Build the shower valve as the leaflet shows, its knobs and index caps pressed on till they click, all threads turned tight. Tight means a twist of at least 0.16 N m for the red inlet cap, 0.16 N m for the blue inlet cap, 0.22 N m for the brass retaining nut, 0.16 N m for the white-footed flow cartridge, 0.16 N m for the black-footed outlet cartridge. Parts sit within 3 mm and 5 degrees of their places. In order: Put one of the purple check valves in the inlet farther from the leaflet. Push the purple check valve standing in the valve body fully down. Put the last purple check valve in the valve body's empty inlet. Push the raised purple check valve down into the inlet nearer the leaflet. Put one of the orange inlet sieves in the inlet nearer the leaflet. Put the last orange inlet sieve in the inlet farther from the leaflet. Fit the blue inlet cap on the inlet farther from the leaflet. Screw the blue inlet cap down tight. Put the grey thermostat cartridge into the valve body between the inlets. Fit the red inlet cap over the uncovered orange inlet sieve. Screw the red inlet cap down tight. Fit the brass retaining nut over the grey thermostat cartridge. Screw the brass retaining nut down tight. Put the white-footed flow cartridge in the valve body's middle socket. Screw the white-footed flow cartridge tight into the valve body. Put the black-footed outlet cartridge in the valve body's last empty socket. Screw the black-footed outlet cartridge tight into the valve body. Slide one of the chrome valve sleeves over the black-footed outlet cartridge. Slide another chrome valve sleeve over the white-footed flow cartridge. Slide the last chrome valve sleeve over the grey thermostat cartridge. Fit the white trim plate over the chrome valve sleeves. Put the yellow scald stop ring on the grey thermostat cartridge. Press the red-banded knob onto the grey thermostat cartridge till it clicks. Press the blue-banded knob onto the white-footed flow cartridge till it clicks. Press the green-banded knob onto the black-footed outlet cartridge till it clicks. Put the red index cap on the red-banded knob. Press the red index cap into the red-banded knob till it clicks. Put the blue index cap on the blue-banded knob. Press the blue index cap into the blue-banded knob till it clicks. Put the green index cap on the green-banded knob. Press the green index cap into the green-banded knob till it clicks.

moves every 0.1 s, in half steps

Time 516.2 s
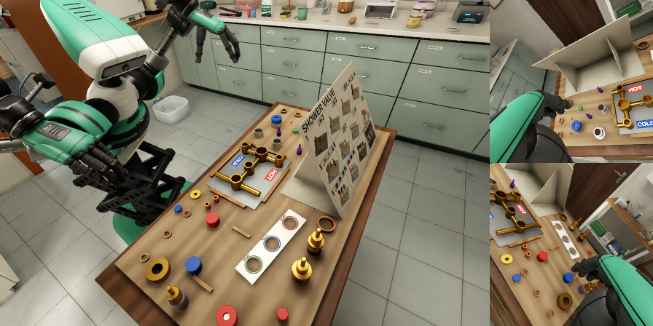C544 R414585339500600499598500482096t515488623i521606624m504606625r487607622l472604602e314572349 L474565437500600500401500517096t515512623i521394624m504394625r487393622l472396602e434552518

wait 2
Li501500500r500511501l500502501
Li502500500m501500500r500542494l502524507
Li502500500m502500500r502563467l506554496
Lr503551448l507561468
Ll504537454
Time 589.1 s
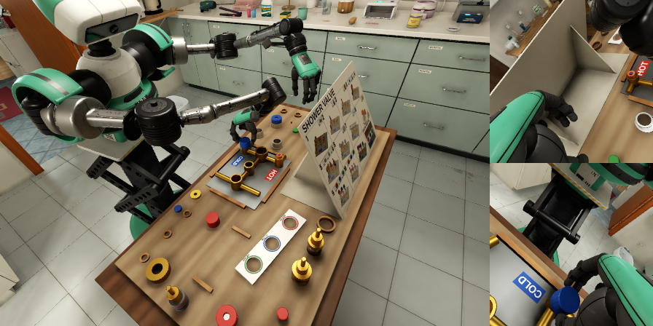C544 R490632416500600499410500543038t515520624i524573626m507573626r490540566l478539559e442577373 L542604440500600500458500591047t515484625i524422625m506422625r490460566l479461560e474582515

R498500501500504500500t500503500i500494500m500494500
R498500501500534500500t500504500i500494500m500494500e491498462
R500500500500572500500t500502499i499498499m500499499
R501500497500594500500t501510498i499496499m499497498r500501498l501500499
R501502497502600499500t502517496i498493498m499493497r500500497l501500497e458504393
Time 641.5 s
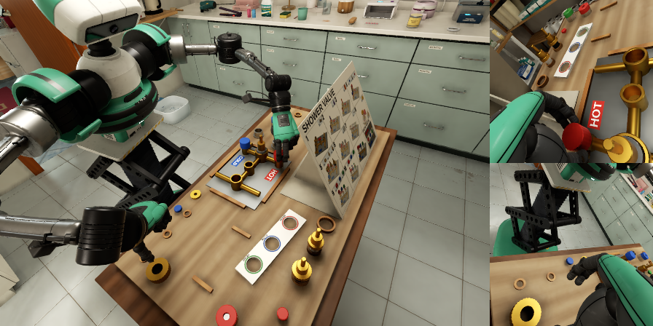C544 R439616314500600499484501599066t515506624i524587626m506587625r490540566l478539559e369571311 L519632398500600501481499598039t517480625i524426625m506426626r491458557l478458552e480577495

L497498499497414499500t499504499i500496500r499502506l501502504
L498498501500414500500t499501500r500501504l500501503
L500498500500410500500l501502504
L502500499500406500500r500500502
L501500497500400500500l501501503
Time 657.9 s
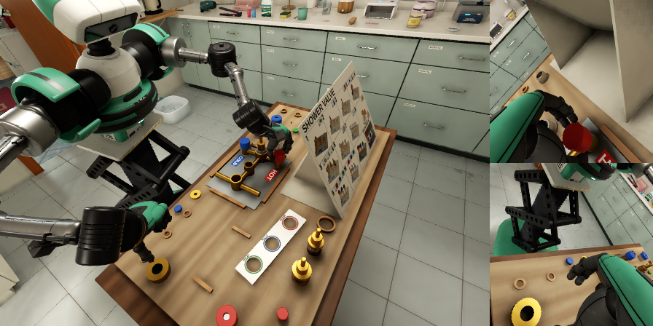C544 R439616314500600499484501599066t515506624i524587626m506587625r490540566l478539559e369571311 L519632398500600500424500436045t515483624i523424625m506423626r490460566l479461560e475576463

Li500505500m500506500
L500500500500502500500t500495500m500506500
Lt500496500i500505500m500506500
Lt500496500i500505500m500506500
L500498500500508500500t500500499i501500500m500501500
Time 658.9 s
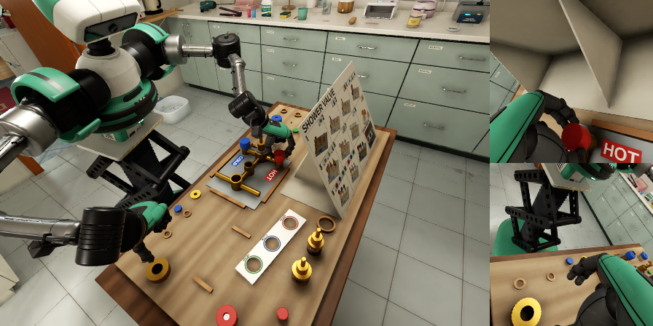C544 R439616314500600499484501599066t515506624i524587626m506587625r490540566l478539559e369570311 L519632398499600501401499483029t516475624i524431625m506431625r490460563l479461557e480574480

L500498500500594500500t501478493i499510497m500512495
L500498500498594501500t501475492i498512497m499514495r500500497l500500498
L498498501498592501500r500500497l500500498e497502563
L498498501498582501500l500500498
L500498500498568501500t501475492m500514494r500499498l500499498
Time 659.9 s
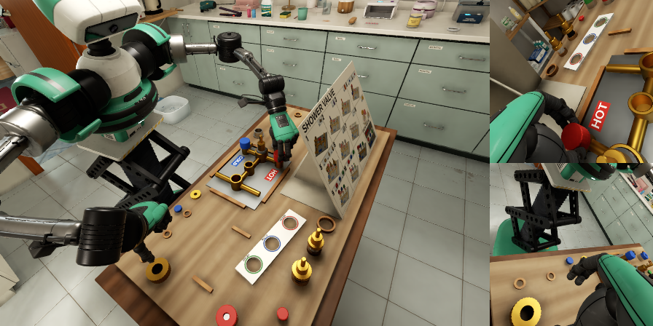C544 R440616314500600499484501599066t515506624i524587626m506587625r490540566l478539559e369571311 L519632398499600501474499597028t516475624i523431625m505431625r490459557l478458551e479578497

L497498499497562499500r500498499
L497496499500562500500e501512459
L497496499500562500500
L497496499500564500500t499475492
L496498500500560500500
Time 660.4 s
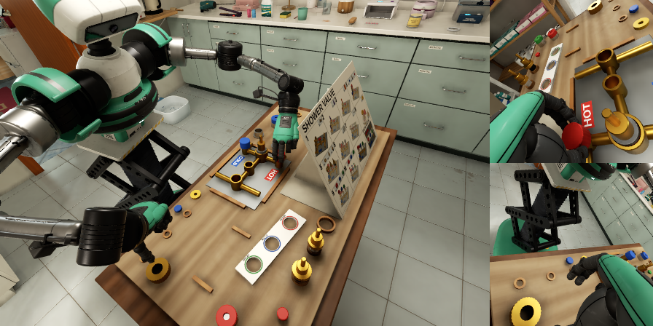C544 R440616314500600499484501599066t515506624i524587626m506587625r490540566l478539559e369571311 L520632398499600500530500596028t520475624i523431625m505433625r490457556l478458551e479582486

L496498500500546500500t495474491m501512495
L494496501500532500500
L494496501502524499500
L498498501500500500500t493474491
hold
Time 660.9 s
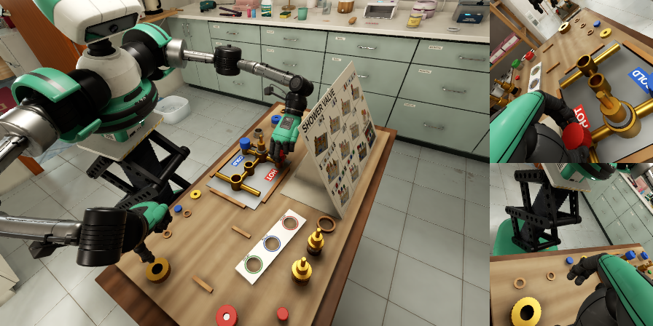C544 R440616314500600499484501599066t515506624i524587626m506587625r490540566l478539559e369571311 L520632398499600499551501586029t520476624i523431625m505433625r490457556l478458551e479582477

Lt492474491
hold
hold
R497502499 Lt494475492m500512496
R492520493 Lt495488497i500505499m501506498
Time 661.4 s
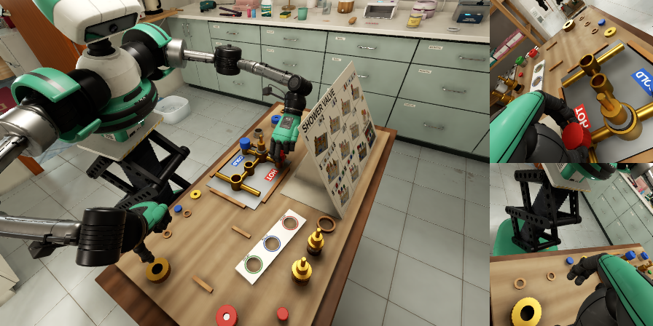C544 R439616314500600499484501599066t515506624i524587626m506587625r490540566l478539559e369571311 L519632398499600499549501587029t519475624i523431625m505432625r490457556l478458551e479582478

R486542487 Lt500501500i500499500m501500500
R479562482 L498498501502500499500m500499500
R478570480 L498494501t500501500i500498500m500498500
R482562482 L499472503500498500500t499501500i500498500m500498500
R487548489 L503448510500496500500t499502500i500496500m500497500
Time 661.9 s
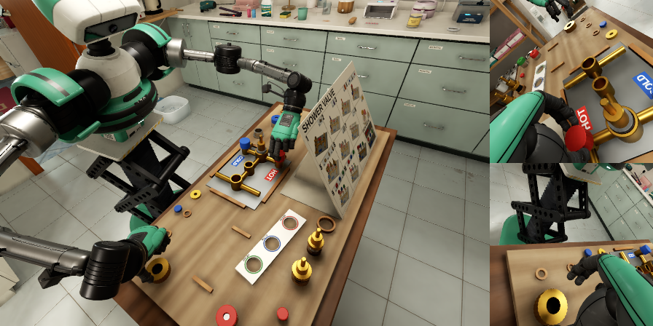C544 R434632309499600499484501599066t515506624i524587626m506587625r490540566l478539559e366573311 L519628398499600499548501588035t520479624i523428625m505430625r490457556l478458551e479581479

R494526497 L515446546500480500500t497507500i500493500m500492500r500501502l500501501
R497508499 L527456585500460500500t497506500i500495500r500502506l501502505e506484607
L535468610500450500500t497504500m501495500r500501504l500501504e495484629
L537476618500446500500r500501503l500501503e485488623
L537482618502446499500r500502503l501502503e474488615
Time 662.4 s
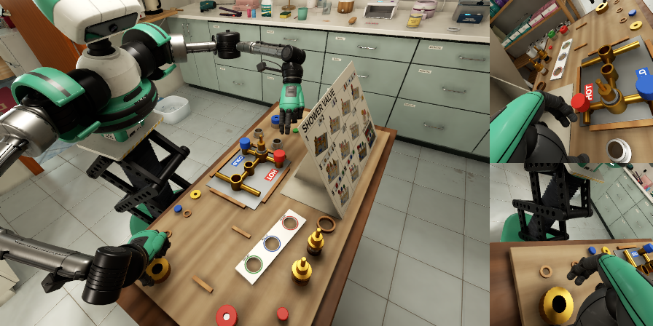C544 R434635309499600499484501599066t515506624i524587626m506587625r490540566l478539559e366574311 L526619419500600499516501599047t516484624i523423625m506422625r490459561l478460555e478577505

L536484617502446499500t499500500r500502504e467486605
L538484616500446500500l501501502e461484595
L537486614500446500500r500500502l500500501
L530486601502452499500
L525488582502462499500r500499501l500499501
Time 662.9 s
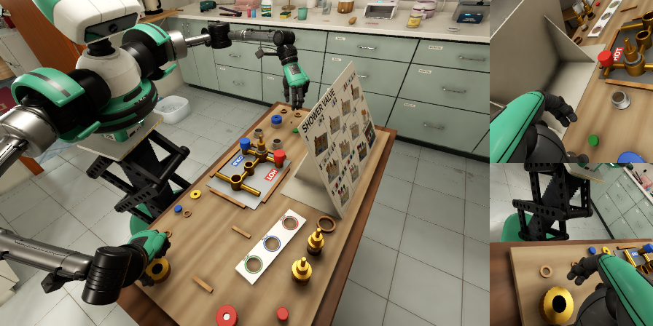C544 R434635309500600499484501599066t515506624i524587626m506587625r490540566l478539559e366574311 L536615452501600500464500593047t515485624i523423625m506422625r490461565l479462558e468574529

L515492546500478500500r500499501
Ll500499501
hold
hold
R501518502 L500500500
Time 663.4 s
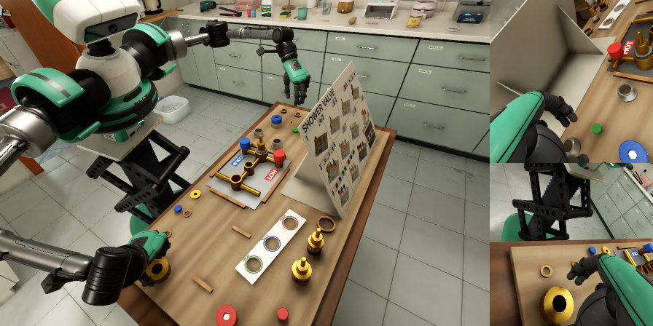C544 R434635309500600499484501599066t515506624i524587626m506587625r490540566l478539559e366574311 L537615455500600500458500591047t515485624i523423625m506422625r490460566l479461559e466573532

R501536502
R500538500
R499526498
R500512500
hold
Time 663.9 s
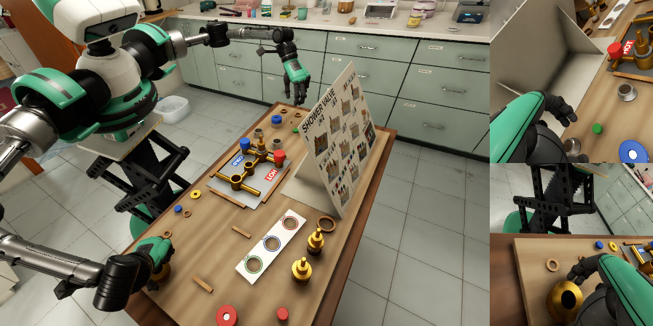C544 R434642309499600499484501599066t515506624i524587626m506587625r490540566l478539559e367576311 L537615455501600500458500591047t515485624i523423625m506422625r490460566l479461559e466573532

R498500501
hold
Rt500504500i500498500m500497500
Rt500506500i500496500m500495500
Rt500506500i500496500
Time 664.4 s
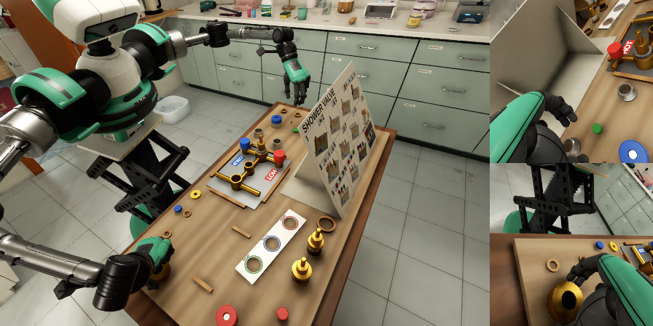C544 R434642309500600499484501599059t515510624i524585626m506584625r490540566l478539559e367576311 L537615455501600500458500591047t515485624i523423625m506422625r490460566l479461559e466573532

Rt500505500i500495500m500495500
Rt500504500i500495500m500495500
Rt500504500i500495500m500495500
Rt500499500i500495500m501500500
Rt500504500i500498500m500498500
Rt501513499i500496500m500495499r500500498l501500498
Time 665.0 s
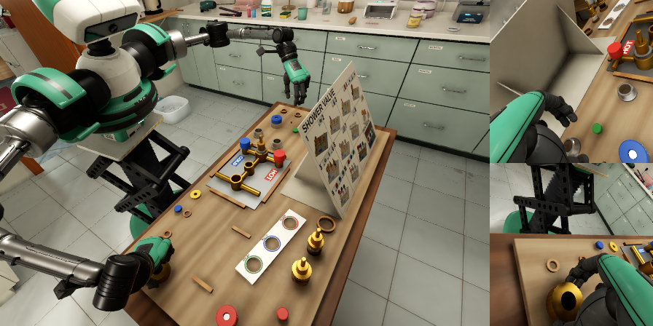C544 R434642309500600499484501599052t515512624i524579626m506580625r490540566l478539559e367576311 L537615455501600500458500591047t515485624i523423625m506422625r490460566l479461559e466573532

Rt501522497i499492499m500490498r500500497
R501496502502498499500t502523496i499491498l501500497
R508482511502496499500t502523496i499488498m500488497r500500497
R518464527500496500500r500500497l501500498
R537456553t501522496l500500498
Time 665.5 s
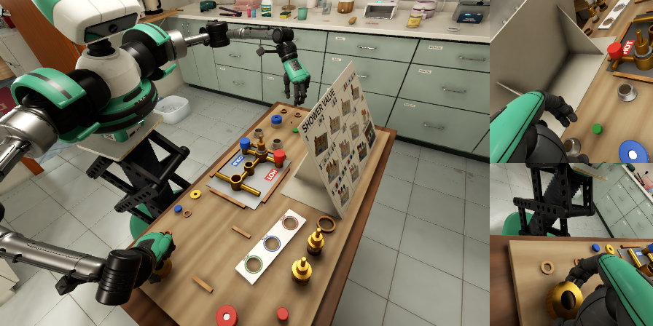C544 R436639311500600499482501598049t515515624i524579625m506579625r490540562l479539556e368575311 L537615455501600500458500591047t515485624i523423625m506422625r490460566l479461559e466573532

R553454576r500500497l500500498e531490499
R565456590e546490501
R569460597r500501497l500501498e554492504
R570464599e557496506
R570462599e566496511
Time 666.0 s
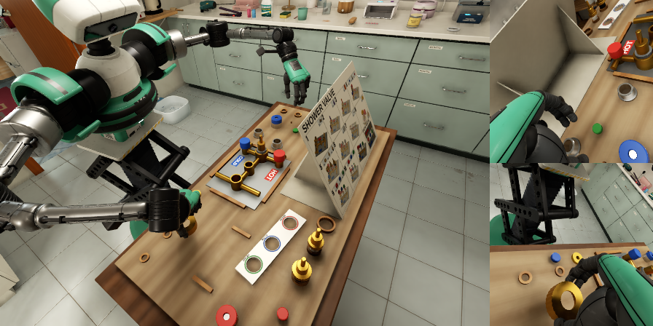C544 R451629332499600499482501598048t515515624i524579625m506578625r490540558l479540553e380573312 L537615455501600500458500591047t515485624i523423625m506422625r490460566l479461559e466573532

R570464599r499501499l500501499e571494515
R570462599e574492520
R568464600500502500500e576492526
R570464599r500501499l500501499e580490533
R570464599e582488541
